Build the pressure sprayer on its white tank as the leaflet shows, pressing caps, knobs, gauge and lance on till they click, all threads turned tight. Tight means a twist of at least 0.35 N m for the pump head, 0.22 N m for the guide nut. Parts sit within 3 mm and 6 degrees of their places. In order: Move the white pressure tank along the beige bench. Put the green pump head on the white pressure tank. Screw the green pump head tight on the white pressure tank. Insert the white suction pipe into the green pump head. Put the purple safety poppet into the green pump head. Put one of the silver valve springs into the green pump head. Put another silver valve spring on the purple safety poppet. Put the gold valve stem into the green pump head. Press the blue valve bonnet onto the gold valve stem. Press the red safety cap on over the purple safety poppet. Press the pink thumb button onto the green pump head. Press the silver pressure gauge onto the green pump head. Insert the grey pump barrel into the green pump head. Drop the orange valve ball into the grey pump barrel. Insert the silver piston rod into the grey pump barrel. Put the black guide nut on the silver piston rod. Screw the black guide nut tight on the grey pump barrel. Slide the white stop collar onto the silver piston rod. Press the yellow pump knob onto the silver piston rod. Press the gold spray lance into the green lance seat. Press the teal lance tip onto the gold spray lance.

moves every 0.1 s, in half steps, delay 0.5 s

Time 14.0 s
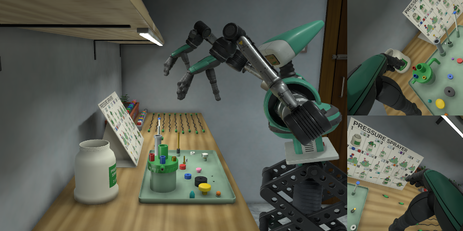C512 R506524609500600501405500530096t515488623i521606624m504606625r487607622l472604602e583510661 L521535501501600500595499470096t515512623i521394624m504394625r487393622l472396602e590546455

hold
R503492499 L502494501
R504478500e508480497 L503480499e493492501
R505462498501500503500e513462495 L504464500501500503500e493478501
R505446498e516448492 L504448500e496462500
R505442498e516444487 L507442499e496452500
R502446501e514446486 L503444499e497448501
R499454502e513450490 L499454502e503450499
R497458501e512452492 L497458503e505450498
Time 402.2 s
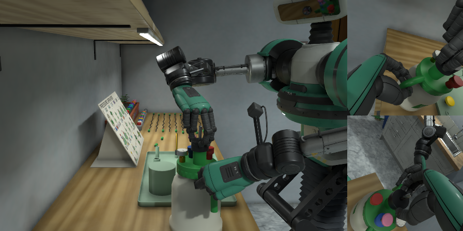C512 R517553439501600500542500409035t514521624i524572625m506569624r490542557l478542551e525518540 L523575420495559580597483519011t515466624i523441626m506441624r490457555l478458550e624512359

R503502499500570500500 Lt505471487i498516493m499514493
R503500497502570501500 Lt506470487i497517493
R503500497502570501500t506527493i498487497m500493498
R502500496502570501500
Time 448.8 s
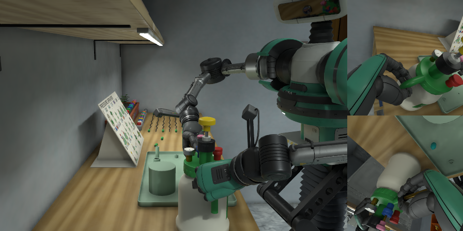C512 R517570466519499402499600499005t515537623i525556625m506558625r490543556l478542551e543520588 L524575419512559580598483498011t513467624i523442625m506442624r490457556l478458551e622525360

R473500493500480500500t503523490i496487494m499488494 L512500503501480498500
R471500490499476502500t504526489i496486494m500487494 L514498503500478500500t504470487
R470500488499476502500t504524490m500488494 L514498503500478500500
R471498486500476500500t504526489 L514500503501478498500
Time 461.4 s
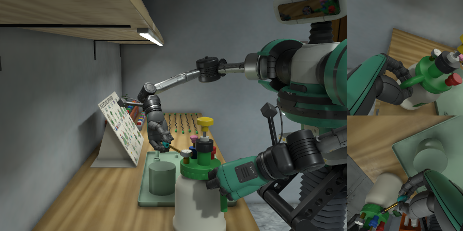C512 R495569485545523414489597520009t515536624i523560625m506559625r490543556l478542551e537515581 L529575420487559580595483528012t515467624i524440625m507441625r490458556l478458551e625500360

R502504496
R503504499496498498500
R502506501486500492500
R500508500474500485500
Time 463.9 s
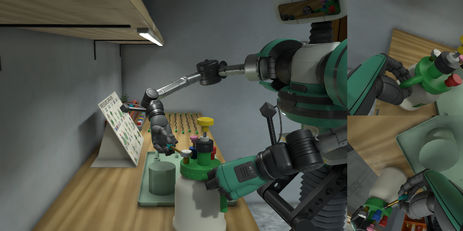C512 R497570482546506411497600505004t515538623i525557625m504557624r490543556l478542551e537521581 L529575420487559579594483528010t514466624i523441625m506442624r490457556l478458551e624499360

Ri496486494m501490495
hold
hold
R507500494 L503496503t507473488i498514495
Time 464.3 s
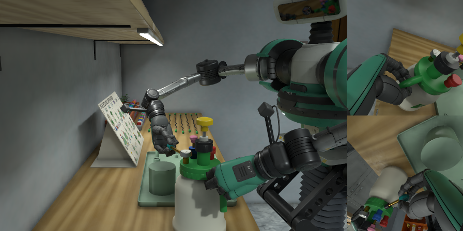C512 R498570481546506411497600505004t515538623i525557625m504557623r490543556l478542551e537521581 L528575421486559579594483529007t513465623i523442625m506445623r490457556l478458551e623499360

R502498501499498497500 L505496498500504500500
R502498501
Lt506474488i498516494
hold
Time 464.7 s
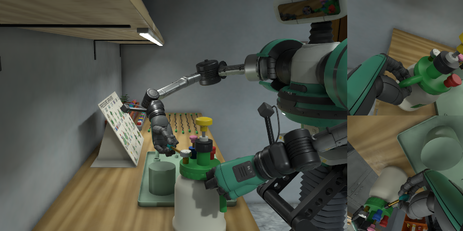C512 R498570480546506411497600505005t515538623i524557625m505557623r490543556l478542551e537521581 L528575421486559579594483529006t514464623i523441625m506445623r490457556l478458551e623499360

Rt502525489i496484493m501488494
hold
hold
hold
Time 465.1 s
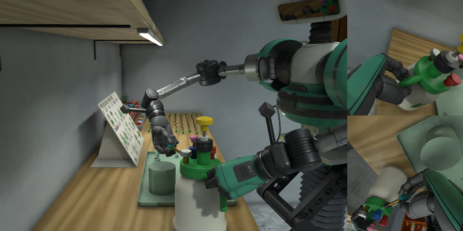C512 R498570481547505412498600505005t515538623i524558625m505558624r490543556l478542551e537521581 L528575421487559580594483528006t515463623i523440625m506444624r490457556l478458551e624500360

Rm499489495 L502496501
hold
hold
hold
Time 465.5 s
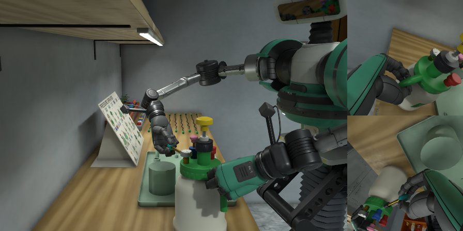C512 R498570481547505412498600505005t516538623i524558625m506558624r490543556l478542551e537521581 L528575421487559580594483528006t515463623i524440625m506444624r490457556l478458551e624500360

Rt501519493i497488495m500491496 Lt504480492i498512496m499506498
Rt500506498i499496499m500497499 Lt501493498i499504499m500502499
Rt500499500i500501500m500501500 Lt500501500i500499500m500499500
Rt500499500i500501500m500501500
Rt500498500i500501500m500502500 Lt501501500i500498500m500498500
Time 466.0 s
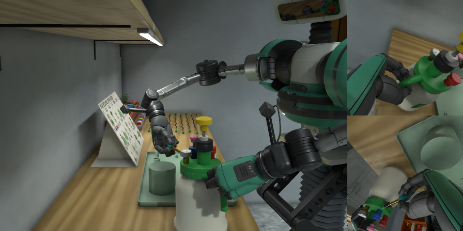C512 R498570481547505412498600505005t515538623i524558625m506558624r490543556l478542551e537521581 L528575421487559580594483528006t515463623i524440625m506444624r490457556l478458551e624499360

Rt500498500i500502500m500502500 L500498500t501501500i500498500m500498500
Rt500493500i500505500m500506500r500499501l500499501 Lt501505500i500495500m500493500r500501501l500501501
Rt500491500i499508500m501509500r500499504l500500503 Lt501508500i500494499m500491500r500500503l500500503
Ri499505500m501508500l500499504 Lt501508501m500493501r500501504l500502505
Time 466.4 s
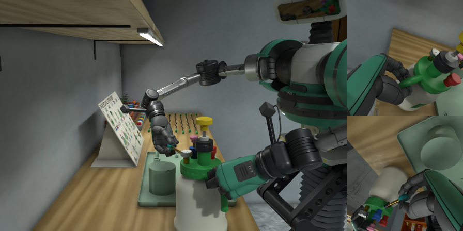C512 R498570481547505412498600505008t515536624i524560625m505560625r490543556l478542551e537521581 L529575421487559580595483528010t514466623i523439626m506443624r490457556l478458551e624499360

Rm501502500r500499507l501497504 Lt500504501i500498500m500496501r500501503l500501503
R498500504r500499505l501498504 L501498498r500503504l501502504
R491498518t500499501r500499504l501499504 L502488486t500499500m500499500r500502504
R481496536r500500502 L505478472r500501505l501501503
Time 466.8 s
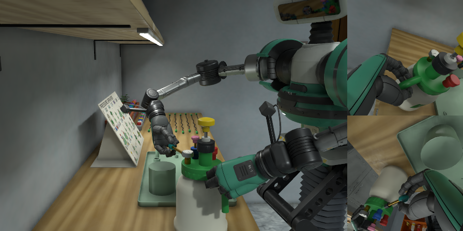C512 R498570481547505412498600505018t515532624i524564625m505564625r490542557l478541552e537521581 L529574421487559580595483528019t515470623i523435626m506438624r490457557l478459552e624499360

R474490554 L507466457r500500502
R471482561m500500501r500500501 L510462450500502500500r500500502l500500501e546496508
R467472564 L509458445e546500510
R470464557 L507460445e539500510
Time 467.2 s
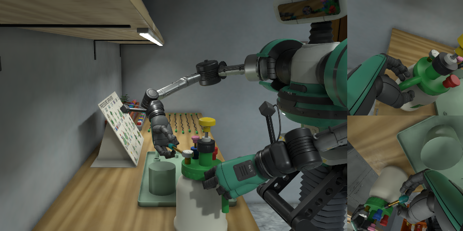C512 R498570481547505412498600505027t515526624i523568625m506569625r490540564l479539557e537521581 L529574421487559580595483528029t515475624i523432625m506432625r490460562l478461557e625499360

R475466546 L506468455e529496508
R483474532 L504476469e517500505
R491486516 L502486484e512500503
R498496506
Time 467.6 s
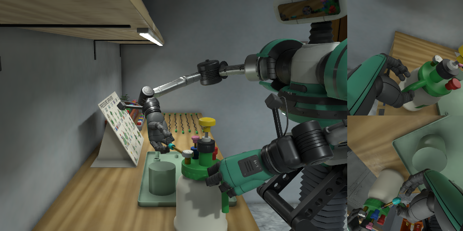C512 R493568492546505412498600505028t515525625i523568625m506569625r490540566l479539559e539520584 L530567412488559580595483527028t515475624i523432625m506432625r490460566l479461559e634498362

hold
hold
hold
hold
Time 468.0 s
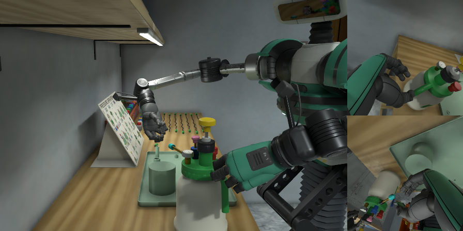C512 R488562500546505412498600505028t515525625i523568625m506568626r490540566l479539559e540519585 L531562404487559580595483527028t515475624i523432625m506432625r490460566l479461559e638498363

L500500500
L500502500
hold
hold
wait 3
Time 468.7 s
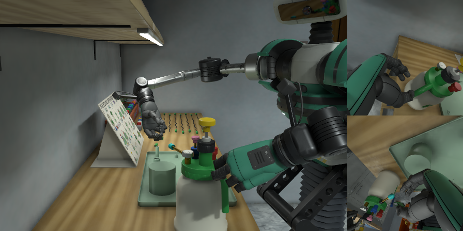C512 R488562501547505412498600505028t515525625i523568625m506568626r490540566l479539559e540519585 L531561403488559580595483527028t515475624i523432625m506432625r490460566l479461559e638498363

hold
hold
hold
hold
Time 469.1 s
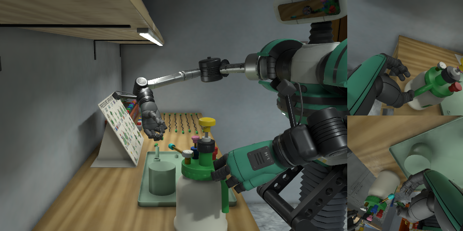C512 R488562501547505412498600505028t515525625i523568625m506568626r490540566l479539559e540519585 L531561403488559580595483527028t515475624i523432625m506432625r490460566l479461559e638498363

hold
hold
hold
hold
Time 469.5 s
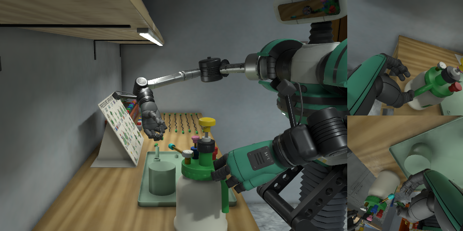C512 R488562501547505412498600505028t515525625i523568625m506568626r490540566l479539559e540519585 L531561403488559580595483527028t515475624i523432625m506432625r490460566l479461559e638498363

done
